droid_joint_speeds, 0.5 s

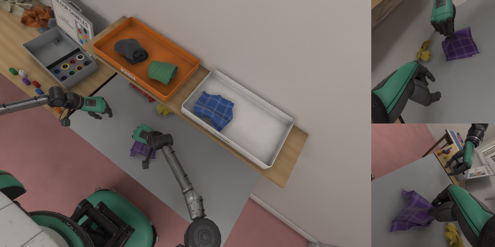R joints 93 25 -98 87 105 -44 -50, 507 67 94, 20 4 -98, -18 98 1, 0, tips 14 41 125, 16 57 126, 7 45 63, -10 43 56, -22 42 51. L joints 30 81 -32 114 91 -43 -20, 480 280 106, 7 -7 -99, -74 67 -10, 17, tips 15 -24 125, 15 -69 126, 6 -44 74, -10 -40 67, -21 -39 60. Torso joints 221. Base. Camera 322 -179 978, 38 15 -91, 58 -81 11

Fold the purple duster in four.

[0.28, 0.27, -0.09, 0.40, -0.14, 0.07, 0.78, 1.00, 0.001, 0.002, 0.000, 0.001, 0.000, 0.000, 0.000, 0.000, 0.000, 0.000, 0.000, 0.000, 0.000, 0.000, 0.000, 0.00, 0.00, 0.00, 0.00, 0.00, 0.00, 0.00, 0.83, 0.000, 0.000, 0.000, 0.000, 0.000, 0.000, 0.000, 0.000, 0.000, 0.000, 0.000, 0.000, 0.000, 0.000, 0.000, -0.001, 0.000, 0.000, 0.000]
